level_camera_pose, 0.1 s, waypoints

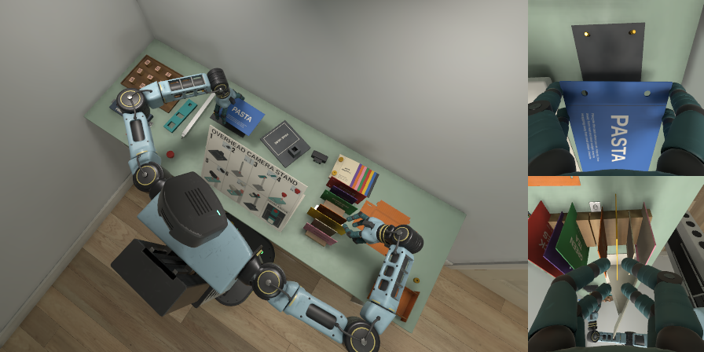R 288 1070 147, -51 81 29, -55 -5 -83, 12, tips 19 -14 131, 19 14 131, -19 14 131, -19 -14 131. L -171 1157 675, 8 99 7, 59 -10 80, 112, tips 19 68 130, 19 -68 129, -19 -69 130, -19 68 129. Base. Camera 2009, -2 95 30, 100 2 0
R572767287449581529445495417012t500500500i500500500m500500500r500500500 L457789419508599507559490580112t500500500i500500500m500500500r500500500 B500500500

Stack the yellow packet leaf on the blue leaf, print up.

R572770286450582528445495416013t500499500 L449799425503600504557495582106t500496502i500506503m500506502r500494503
